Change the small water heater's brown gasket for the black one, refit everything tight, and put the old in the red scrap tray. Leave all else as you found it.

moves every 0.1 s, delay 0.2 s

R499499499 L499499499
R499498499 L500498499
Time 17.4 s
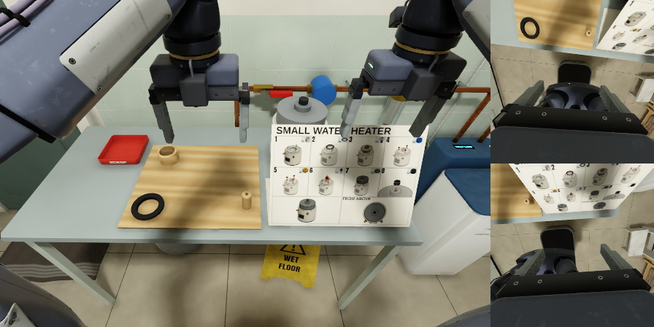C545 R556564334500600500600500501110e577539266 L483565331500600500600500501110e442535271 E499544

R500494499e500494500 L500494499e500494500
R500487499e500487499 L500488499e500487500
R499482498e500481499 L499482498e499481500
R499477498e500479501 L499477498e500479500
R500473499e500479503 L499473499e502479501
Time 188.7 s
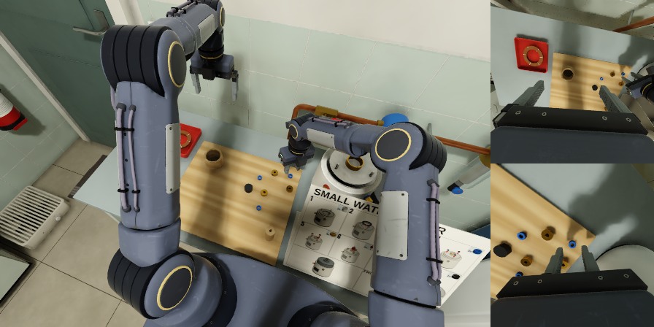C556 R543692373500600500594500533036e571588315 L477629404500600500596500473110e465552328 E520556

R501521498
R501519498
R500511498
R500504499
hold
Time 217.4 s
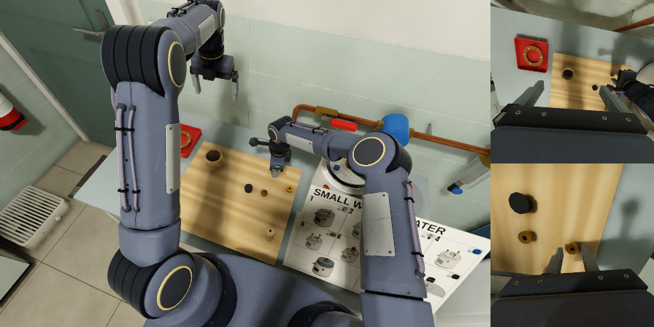C556 R528698376501600499513500599036e565600319 L477629403500600500596500473110e465552328 E520556

hold
R501499499501500500475
hold
hold
hold
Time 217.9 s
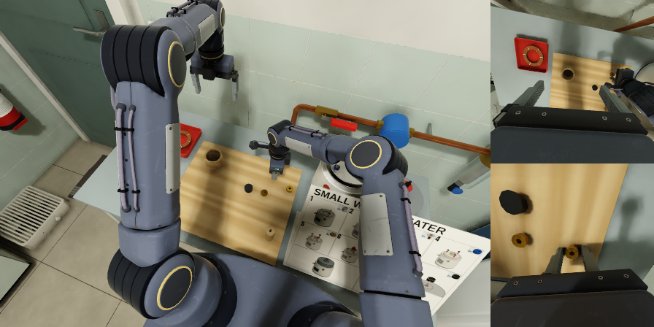C556 R528701376500600500513500599036e565602319 L477629403500600500596500473110e465552328 E520556

hold
hold
hold
hold
R500495498
R501489498500499500500
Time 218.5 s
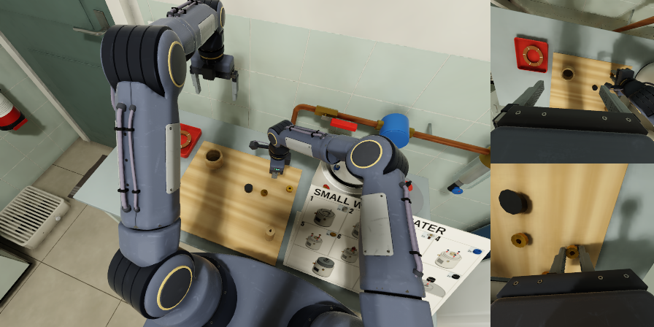C556 R528701376500600500513500599024e565602319 L477629403500600500596500473110e465552328 E520556

R505476499500494500500
R510464499500488501500
R516456498500484501500
R521454497499482500500
R525453497499482500500
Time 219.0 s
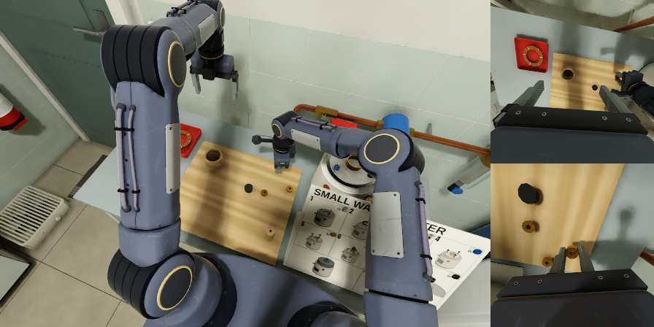C556 R532687375500600501497499600024e571592316 L477629403500600500596500473110e465552328 E520556

R526452497500482500500
R527454497500482500500
R527455497500482500500e520484486
R529456497500482500500e519486486
R531456497500481499500e517486486
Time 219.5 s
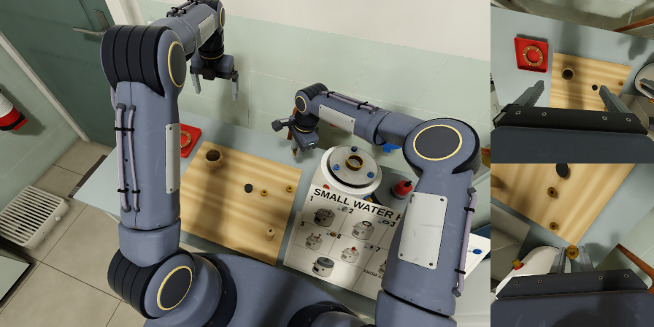C556 R544664374500600500467500594024e580581310 L477629403500600500596500473110e465552328 E520556

R533457497500481500500
R535461497500482500500
R541467497500482500500
R545474497500482500500
R549481497500482500500
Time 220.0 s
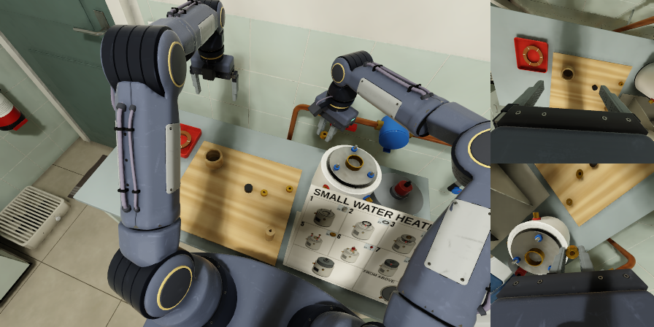C556 R562642373500600500436500577024e590573301 L477629403500600500596500473110e465552328 E520556

R548489497500482500500
R540499497500485499500
R530508498500488499500
R517515499500492500500
R506519499500495500500
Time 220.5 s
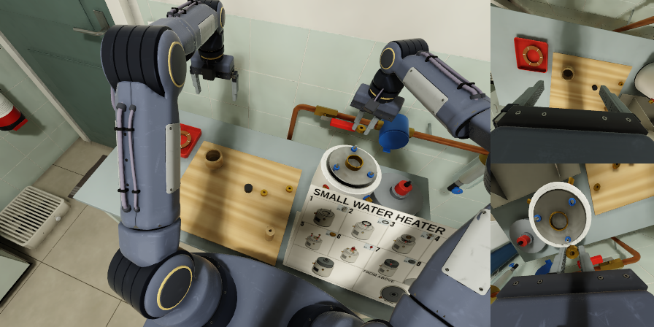C556 R587637373500600500414500552024e600573295 L477629404500600500596500473110e465552328 E520556

R501513498
hold
hold
R499499499
hold
hold
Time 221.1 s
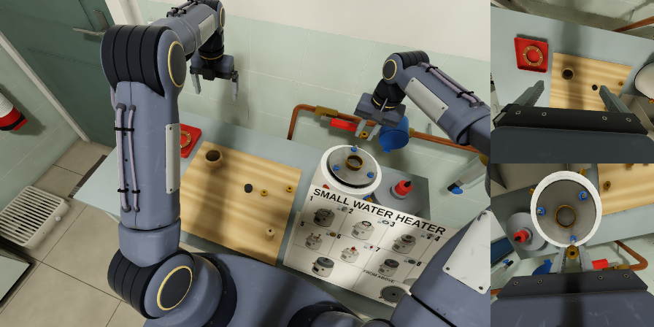C556 R589642372500600500412500548024e601575295 L477629403500600500596500473110e465552328 E520556

hold
R499499499
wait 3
R499506499
R499512499
R499516498
R499517498e504511503
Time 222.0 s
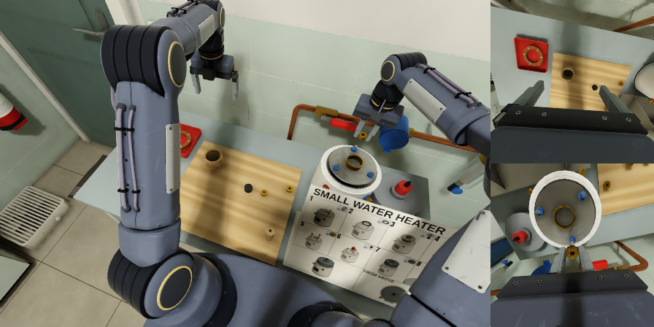C556 R588644373500600500412500548024e601576295 L477629403500600500596500473110e465552328 E520556

R500515499
R500512499
R499509499
R499508499
R500507499
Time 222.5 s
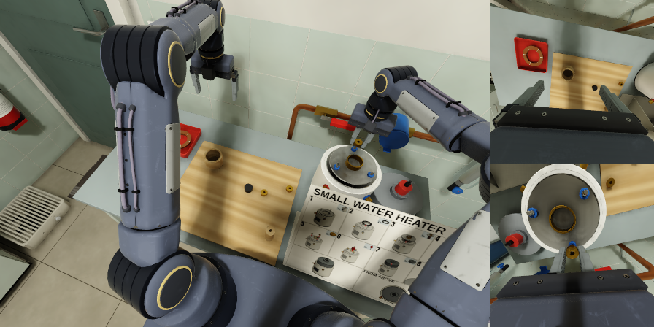C556 R588653372500600500412500548024e603580296 L477629403500600500596500473110e465552328 E520556

R500506499
R500503499
hold
hold
R499501499500524500500
R499501499500547500500
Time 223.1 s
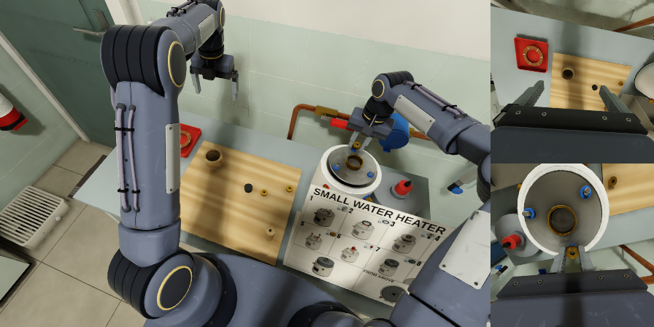C556 R588655372500600500412500548024e603581297 L477629404500600500596500473110e465552328 E520556

R499501499500556500500
R499501499500558500500
R499501499500557500500e494496503
R499501499500558500500
R499501499500558500500
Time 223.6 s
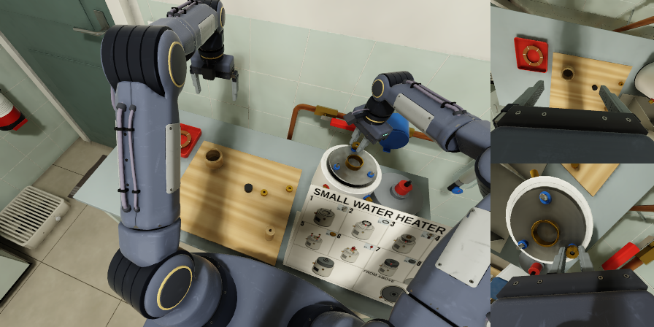C556 R588655373500600500480500598024e600577297 L477629404500600500596500473110e465552328 E520556

R499501499500558500500
R500501499500558500500
R500500499500556500500e493497503
R500501499500557500500
R499501499500558500500
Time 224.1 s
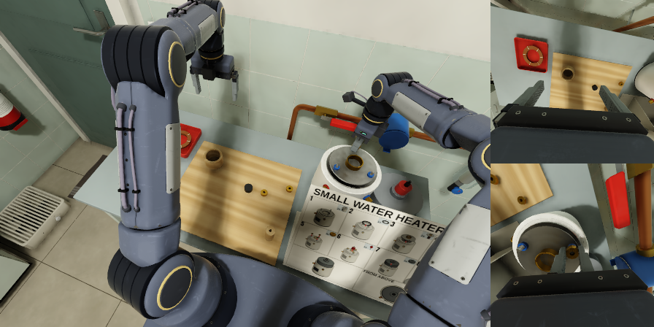C556 R588656372500600500570500572023e596574298 L477629404500600500596500473110e465552328 E520556

R499501499500559500500
R499501499500558500500
R499501499500557500500
R499501499500558500500
R499501499500558500500e491498503
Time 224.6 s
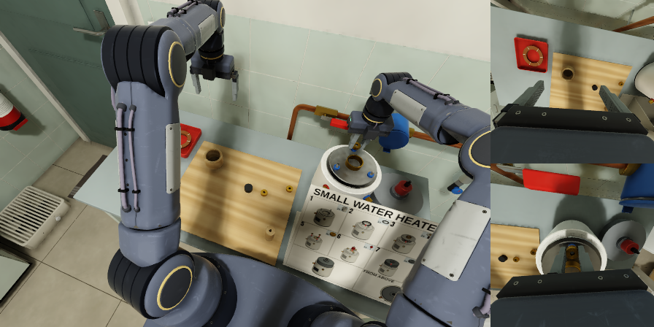C556 R588656372500600500597500474023e591570299 L477629404500600500596500473110e465552328 E520556

R499501499500558500500
R499501499500557500500
R499501499500558500500
R499501499500558500500
R499501499500554500515
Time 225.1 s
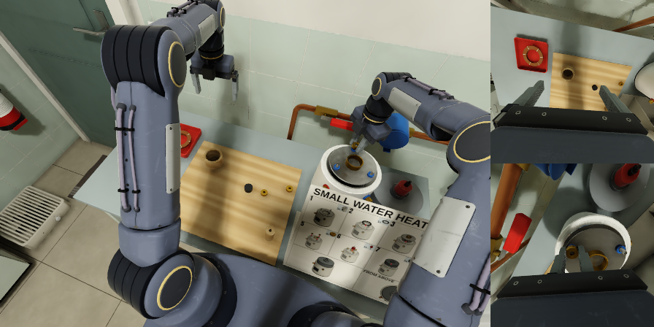C556 R588656372500600500523500403023e586567300 L477629404500600500596500473110e465552328 E520556

R499501499500535500513
hold
hold
hold
R500499499
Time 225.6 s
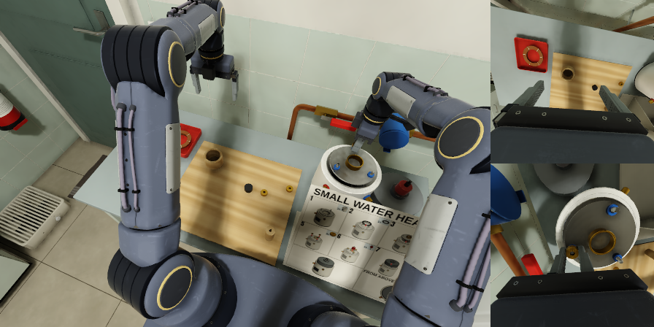C556 R588656372500600500452500412027e581566301 L477629404500600500596500473110e465552328 E520556

R500498499500496500500
R500499499500477500500
R500500499500456500500e513506499
R500499499500445500500
R501499498501443500500
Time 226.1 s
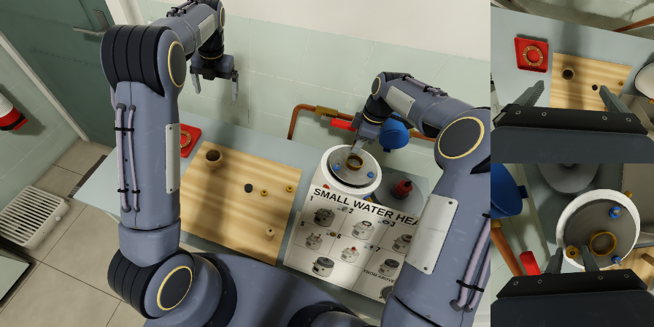C556 R588656372500600499466499406036e581566301 L477629403500600500596500473110e465552328 E520556

R500499498500443500500
R500499499500444500500
R500500499500442500500
R500500499500442500500
R500499499500443500500
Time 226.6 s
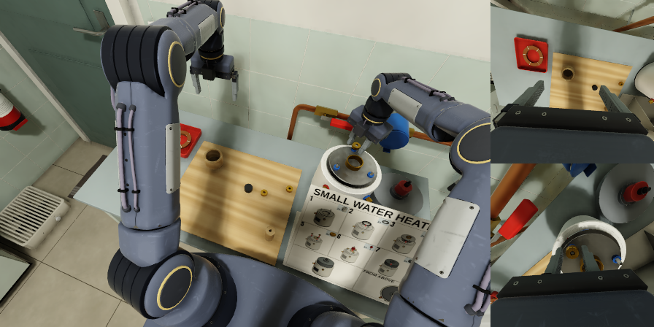C556 R588656372500600500564500423036e588569299 L477629403500600500596500473110e465552328 E520556

R500499499500444500500
R500499499500444500500e512510500
R500500499500444500500
R500500499500443500500
R499499499500442500500
